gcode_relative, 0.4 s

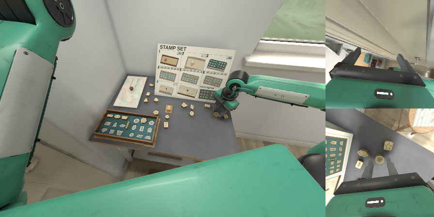R 432 -396 43, 0 0 -100, -97 -23 0, 40. L 238 294 767, -39 76 -52, 68 -15 -72, 110. Base. Head -12 52. Camera 127 -18 560, 60 -13 -79, -21 -98 0

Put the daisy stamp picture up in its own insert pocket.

T1 G91 G1 X0.1 Y0.7 Z-10.3 A0.5 B-0.1 C0.5 S39.7
